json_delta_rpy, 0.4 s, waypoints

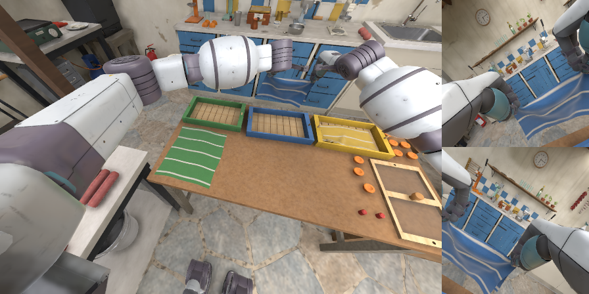R 958 -228 223, 39 3 -92, 92 7 39, 0, tips 18 50 154, 26 63 155, 6 61 154. L 937 -32 218, 38 4 -92, -92 -7 -39, 0, tips 19 -63 150, 31 -75 154, 6 -89 152. Base. Head 15 54. Camera 201 19 596, 56 15 -81, 26 -97 0

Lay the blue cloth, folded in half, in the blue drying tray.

{"right": {"position": {"x": 22.0, "y": 2.6, "z": -34.7}, "rotation": {"roll": 0.0, "pitch": -2.4, "yaw": 0.1}, "thumb": {"thumb_x": 6.6, "thumb_y": 33.6, "thumb_z": -13.6}, "index": {"index_x": 3.4, "index_y": -20.0, "index_z": -8.9}, "middle": {"middle_x": 1.0, "middle_y": -9.2, "middle_z": -4.9}}, "left": {"position": {"x": 21.7, "y": 1.6, "z": -35.2}, "rotation": {"roll": -0.2, "pitch": -1.9, "yaw": 0.0}, "thumb": {"thumb_x": 6.2, "thumb_y": -18.7, "thumb_z": -9.0}, "index": {"index_x": -1.3, "index_y": 18.2, "index_z": -6.9}, "middle": {"middle_x": 0.0, "middle_y": 0.1, "middle_z": 0.0}}, "base": {"forward": 0.0, "left": 0.1, "turn_left": 0.0}}
